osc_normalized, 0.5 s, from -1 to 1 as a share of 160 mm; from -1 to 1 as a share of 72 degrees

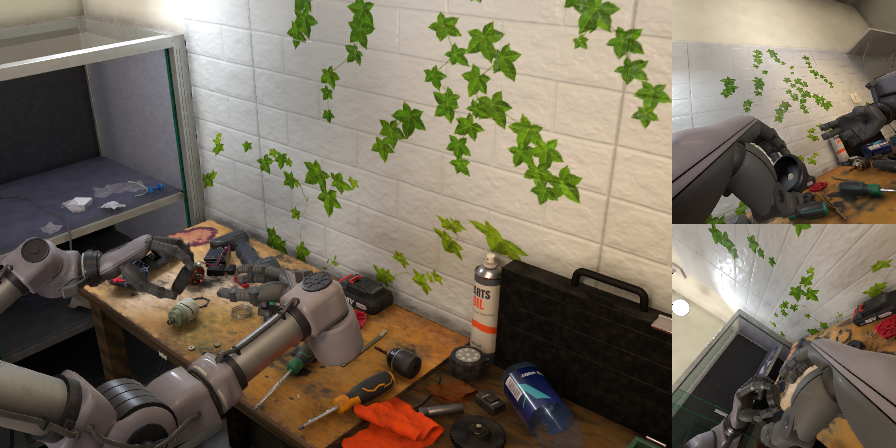R 596 -48 879, -49 87 0, 87 48 -13, 64, tips 15 7 125, 24 87 125, 5 86 125, -11 40 66, -27 38 60. L 584 104 838, 56 -60 -57, -62 16 -77, 45, tips 15 -16 124, 23 -76 125, 5 -76 125, -12 -42 56, -28 -39 51. Base. Camera -5 -890 1462, 64 64 -43, 70 -71 -3

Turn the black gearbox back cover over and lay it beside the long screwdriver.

[0.000, 0.000, 0.000, 0.000, 0.000, 0.000, -0.34, 0.000, 0.000, 0.000, 0.000, 0.000, 0.000, 0.000, 0.000, 0.000, 0.000, 0.000, 0.000, 0.000, 0.000, 0.000, -0.051, -0.328, 0.135, -0.146, -0.214, -0.117, 0.37, 0.000, 0.000, 0.000, 0.000, 0.000, 0.000, 0.000, 0.000, 0.000, 0.000, 0.000, 0.000, 0.000, 0.000, 0.000, 0.000, 0.000, 0.000]
